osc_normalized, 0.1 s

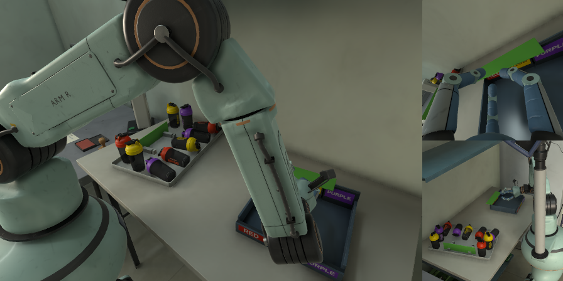R 444 -346 112, 88 37 -28, -11 -42 -90, 30, tips 0 -23 147, 19 11 146, -20 12 147. Base. Camera -32 -512 516, 62 59 -51, 67 -74 -5

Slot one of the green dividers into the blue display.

[-0.005, -0.004, -0.011, 0.152, 0.014, -0.148, 0.58, 0.000, 0.000, 0.000, 0.000, 0.000, 0.000, 0.000, 0.000, 0.000, 0.000, 0.000, 0.000]
